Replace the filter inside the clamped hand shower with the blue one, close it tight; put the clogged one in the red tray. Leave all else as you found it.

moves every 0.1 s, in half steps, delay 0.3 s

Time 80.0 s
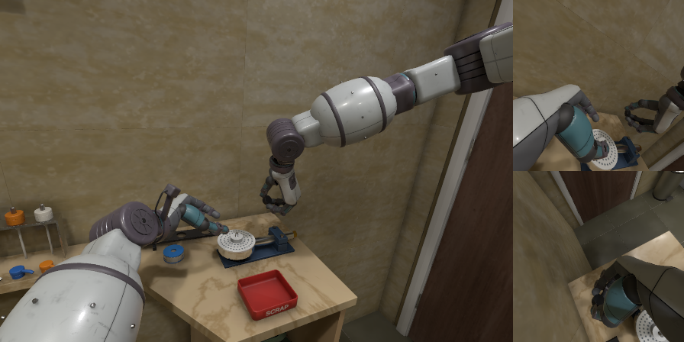C520 R516590440449561561566573481017t521540652i534577654m509578654e620485400 L480589398578550538542503409029t521476653i522408654m508446593e456586240

R500500500502502500500t501512497i498494498m500493498
hold
hold
hold
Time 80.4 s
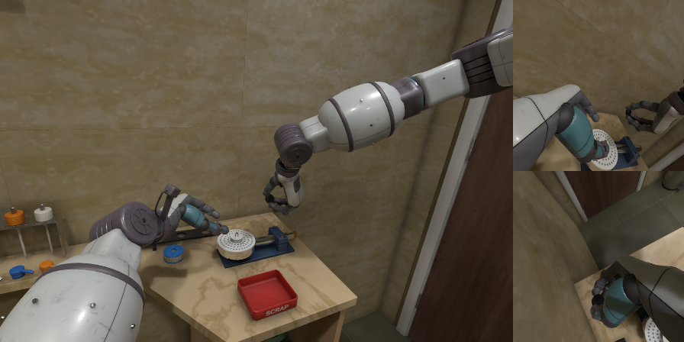C520 R517590442448558563564575484018t521539652i534577654m509578654e621486400 L479589398578550538542503409029t521476653i522408654m508446593e456586240

hold
L500500502
hold
L502500502
hold
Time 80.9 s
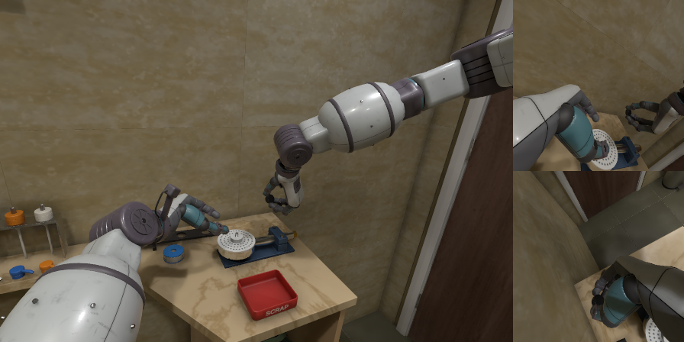C520 R517590442448558563564575484018t521539653i533577654m509578654e621486400 L480589398578550538542503409029t521476653i522408654m508446593e456586240

hold
L506510506
L515522511
L525536519
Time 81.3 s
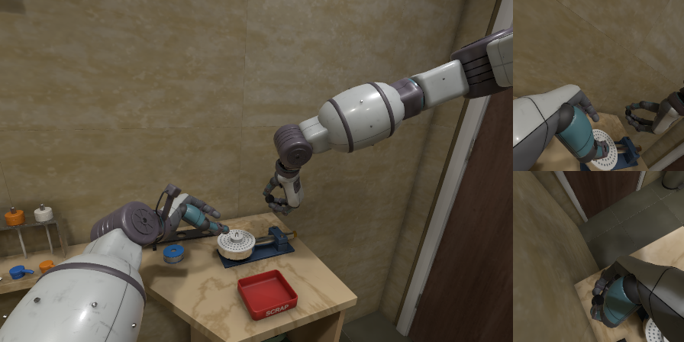C520 R517590442449558563564575484018t521539653i533577654m509578654e621486400 L480589398578550538542503409029t521476653i522408654m508446593e457586241

L533544526
L533548524e515502517
L527546519e494496510
L515536511e490496504
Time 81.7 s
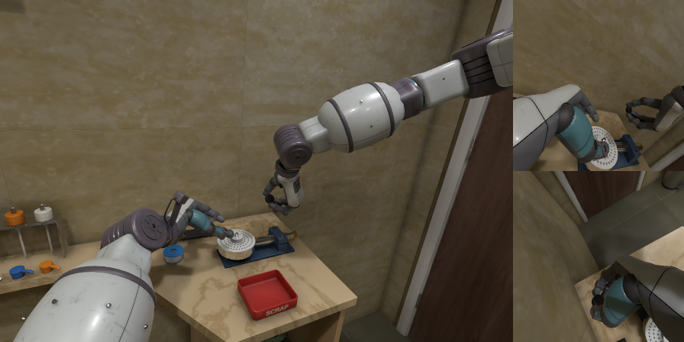C520 R517590442449558563564575484018t521539653i533577654m509578654e621486400 L484595401578550538542503409029t521476653i522408654m508446593e459587242

L506528504e498500502
L504524502e504502500
Rt502514496 L506524502e506502500
L508524500498498502500t493500500e508504498
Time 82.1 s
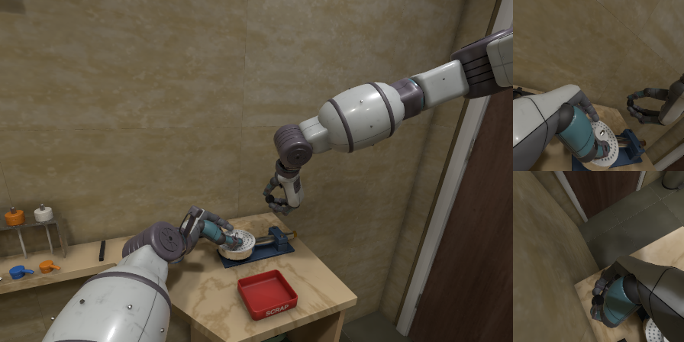C520 R517590442449558563564575484018t521539653i533577654m509578654e621486400 L488603405578549538542503409029t526476653i522408654m508446593e459586246

Lt492500500
Lt490501500
Lt489501500
Lt491499500
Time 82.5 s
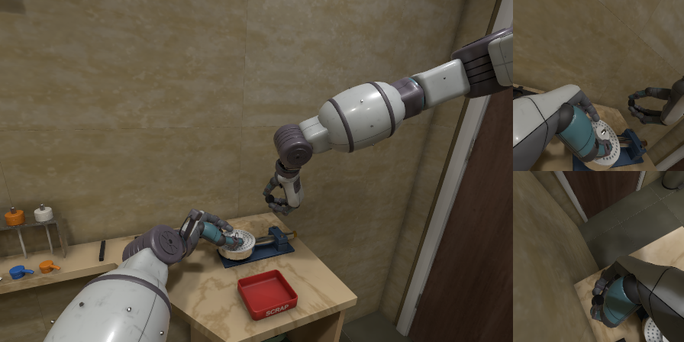C520 R517590441449558563564575484018t522539653i533577654m509578654e621486400 L488603405578549539543504410028t527475653i523408654m508446593e460586245

Lt493496500i499504501
Lt494492500i500507501
Lt494489499i500511500
Lt494501499i500513499
L506522504t493498499i499509499
Lt494495499m500500499
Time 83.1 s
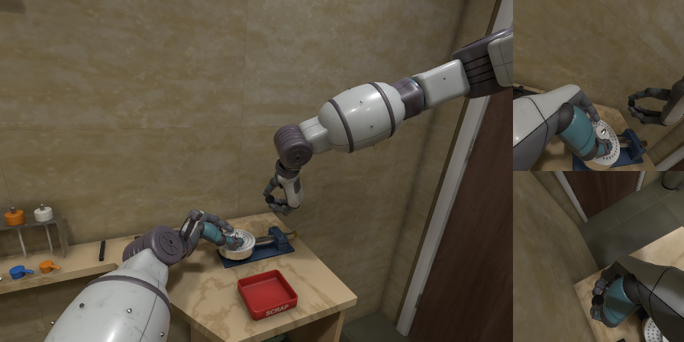C520 R517590441449558563564575484018t522539653i533577654m509578654e621486400 L488604405578549540543504410026t528474654i524409655m508446593e460586245

Lt494489499i499507498m500500496
Lt494486498i499509497
Lm501500496
L504520502t494487498i500508498m501500496
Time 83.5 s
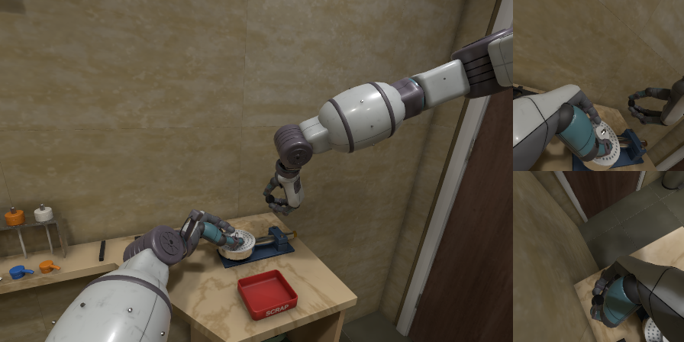C520 R517590442449558563564575484018t522539653i533577654m509578654e621486400 L488604405578549540543504410024t528475653i524415655m508446593e460586246

L504512504m500500496
L504502504
L502492504m500500496
L502482504m500500496
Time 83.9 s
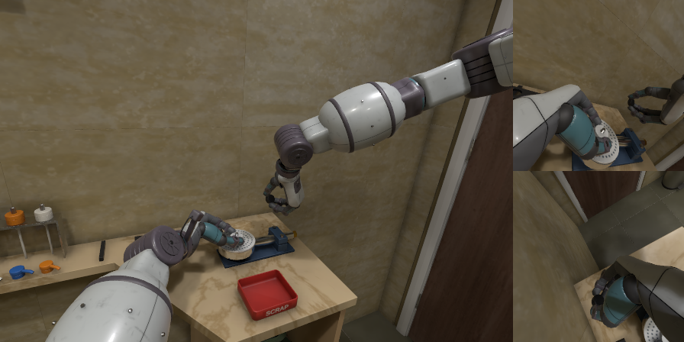C520 R517590442449558564564575484018t522539653i533577654m509578654e621486400 L489604404578549539543504410017t528471653i524420654m509446587e460587245

L500476502t497489498
L500474502t503489497m500499497
L498474502t501487497i500504499
L500478500t500495499i500503500m500499498
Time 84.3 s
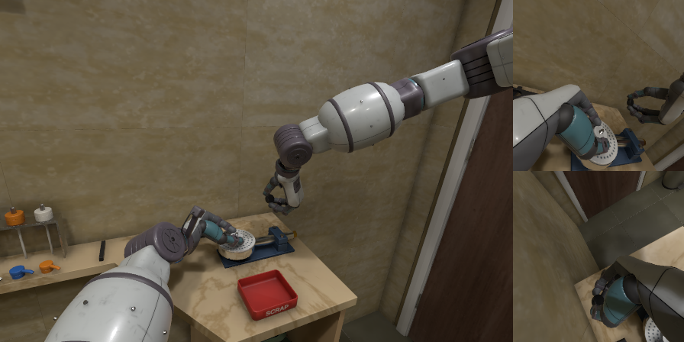C520 R517590442448558564564575484018t522539653i533577654m509578654e622486400 L489601405578550538543503410015t521470653i524423653m509446582e460587246

L500472498t499497500i500503500m500499499
L500460498t499506503i499494503m500501513
L494458490t499503502i499497502
L489464483t499503501i499497501
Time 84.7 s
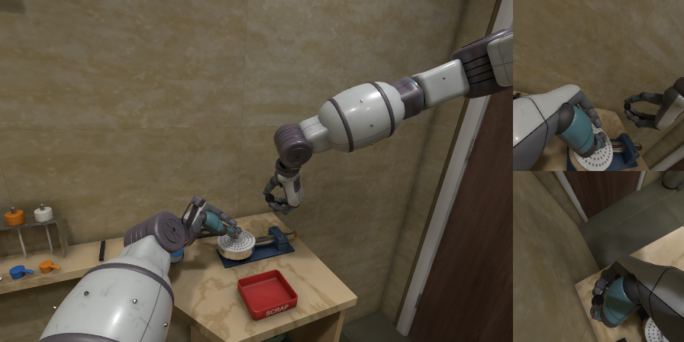C520 R517590442448558563564575484018t522539653i533577654m509578654e621486400 L489596405577550539543503410002t522458651i524427653m509445579e459586246

L491480486t500499500
Lt500498500i500501500
Lt500494499i501505499m500500499
R500500500 Lt500492498i501507498m500500497
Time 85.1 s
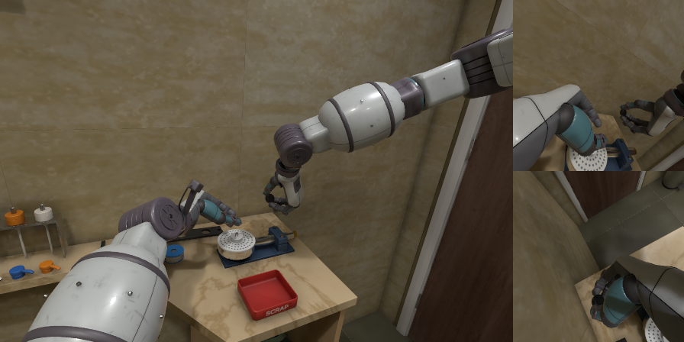C520 R517590442448558563564575484018t522539653i533577654m509578654e621486400 L488587403577550539543504410006t522461653i524424655m509446592e458586245

R500500500 L502510502t500498499i500501499
L504522502t500511501i498488501m499500500
L504530502t499520502i497480502m500500503
L504532502t500518501i498483501
